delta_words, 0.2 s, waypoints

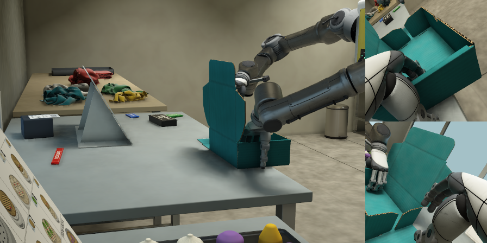R 184 273 1772, -15 86 -49, -54 -49 -69, 44, tips 14 22 134, 25 84 135, 7 80 135, -11 81 131. L 230 384 1449, 4 100 1, 27 0 -96, 61, tips 12 -12 134, 25 -89 135, 7 -89 134, -11 -90 131. Base. Camera 1182, 0 18 98, 100 0 0

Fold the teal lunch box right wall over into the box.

R right 10 down 22 away 36 tipnear 5 cw 6 tipright 7 open 4t500498500i500501500m500502500r500501500 L right 2 down 11 near 1 tipnear 1 tipright 1 open 6t501499500i500501500m500488503r500500500 B500500500
